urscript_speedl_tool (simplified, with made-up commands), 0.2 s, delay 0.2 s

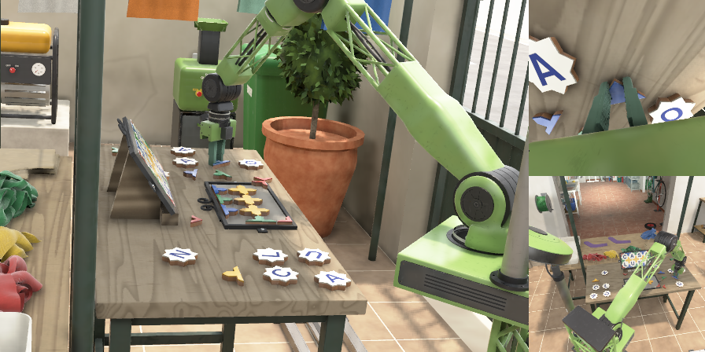R -84 699 2364, 0 100 0, 63 0 78, 21. Base. Camera 699, 3 29 96, 100 -9 0

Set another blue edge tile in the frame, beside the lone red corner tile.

speedl(in_tool([-0.015, -0.007, -0.092, 0.00, 0.00, -0.07]), a=5)
rq_move(232)
set_base([0.000, 0.000, 0.00])
